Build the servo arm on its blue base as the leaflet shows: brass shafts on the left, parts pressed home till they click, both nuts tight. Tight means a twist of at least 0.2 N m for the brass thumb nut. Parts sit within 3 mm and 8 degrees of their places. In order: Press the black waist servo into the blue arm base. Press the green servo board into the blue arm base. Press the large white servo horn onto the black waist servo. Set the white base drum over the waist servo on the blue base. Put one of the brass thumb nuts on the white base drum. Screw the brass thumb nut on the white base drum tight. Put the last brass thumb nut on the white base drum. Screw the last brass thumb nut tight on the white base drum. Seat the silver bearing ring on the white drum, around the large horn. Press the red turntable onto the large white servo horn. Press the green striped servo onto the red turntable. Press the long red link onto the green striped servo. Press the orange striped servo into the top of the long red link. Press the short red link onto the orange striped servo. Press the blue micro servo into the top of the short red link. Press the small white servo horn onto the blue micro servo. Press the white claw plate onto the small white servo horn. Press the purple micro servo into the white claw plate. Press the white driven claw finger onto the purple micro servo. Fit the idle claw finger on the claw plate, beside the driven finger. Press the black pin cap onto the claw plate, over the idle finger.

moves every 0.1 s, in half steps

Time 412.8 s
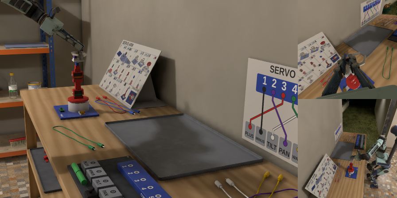C515 R420552692581558489486500401013e350496615

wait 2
R500502500
R500504500
hold
R501506502
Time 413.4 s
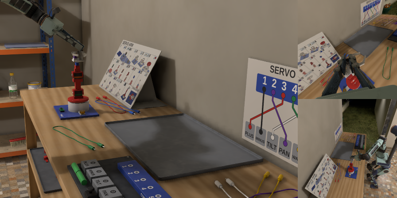C515 R420552692581557489486500401013e350496615

hold
R500506500500500500500
hold
hold
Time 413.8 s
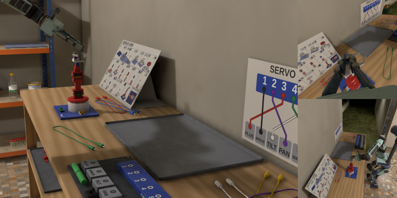C515 R420553692581557489486500401013e350496615

hold
R498510501
R500514500
R501520502
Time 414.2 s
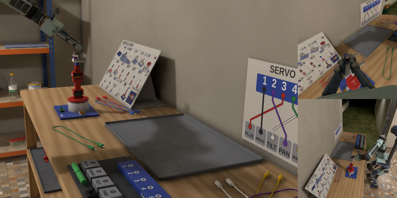C515 R420553692582557489486501401013e350496615

R499522503
hold
hold
R496508505
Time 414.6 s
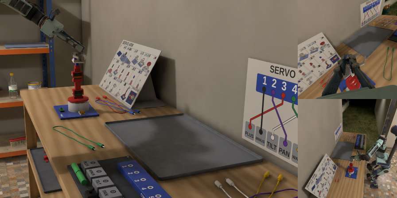C515 R421554692582556489486501401013e350496616

R496500505
R498496504
R498494501
R500496500
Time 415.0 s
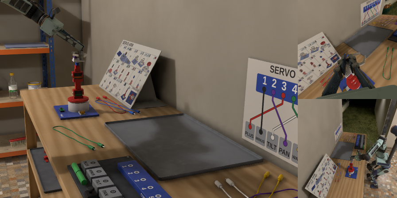C515 R420552692581557489486500401013e350496615

R500498500
hold
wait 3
R500502500
R500504500
